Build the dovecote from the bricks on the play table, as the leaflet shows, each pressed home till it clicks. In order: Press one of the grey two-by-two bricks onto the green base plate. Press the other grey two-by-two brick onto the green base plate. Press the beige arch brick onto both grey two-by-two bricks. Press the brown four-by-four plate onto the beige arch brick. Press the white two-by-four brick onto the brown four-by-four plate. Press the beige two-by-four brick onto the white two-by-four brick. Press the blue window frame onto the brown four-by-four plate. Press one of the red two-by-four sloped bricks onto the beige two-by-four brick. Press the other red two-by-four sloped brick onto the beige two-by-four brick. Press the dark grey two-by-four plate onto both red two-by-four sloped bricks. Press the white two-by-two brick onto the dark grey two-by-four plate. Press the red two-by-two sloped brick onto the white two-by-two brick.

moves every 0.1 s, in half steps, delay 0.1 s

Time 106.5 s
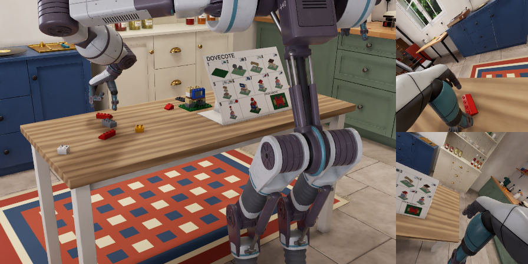C521 R663565700500600501472499596119t521486652i530630654m506630655e696427604 L401642681499600500595501469051t522491653i522395654m509446593e399536573

L503536501t500490500i501511500m500500497
L500526500t500498500i499500500m499500500
L500512500i499497500m500500501
hold
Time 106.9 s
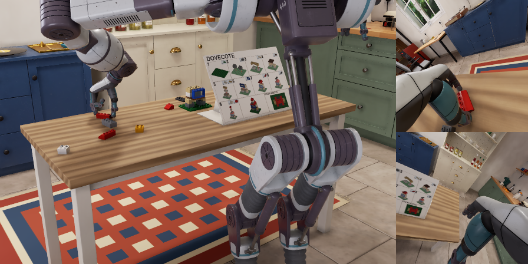C521 R663565700500600501472499596119t521486652i530630654m506630655e696427604 L401648682499600500595501469044t522486653i522399655m508446592e400538575

Li500498500
L500500500
hold
Lt499496500i500504500
L500502500t499495500i500505500
Li500505500
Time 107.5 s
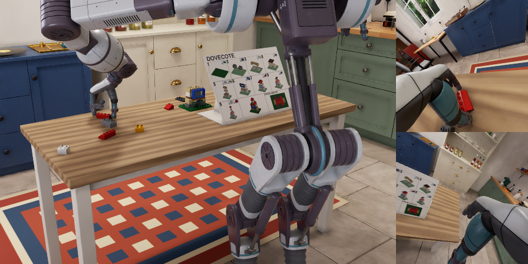C521 R663565700500600501472499596119t521486652i530630654m506630655e696427604 L401648682499600501595501469045t521487653i521398655m509446593e400538575

Lt500496500i500505500
Lt500496500i500505500
Lt500501500i500501500
Lt501490499i502511499m500500498
Lt502477496i503522496m500501496
